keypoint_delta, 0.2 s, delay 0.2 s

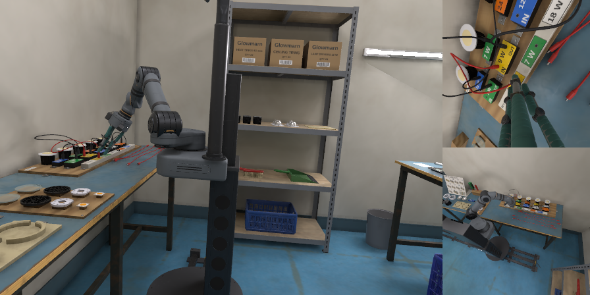R -573 289 1506, -50 86 -7, 35 27 90, 24. Base. Camera 1124, 1 16 99, 100 -6 0

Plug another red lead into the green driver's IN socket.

R512432491534525525555517516 B500500500
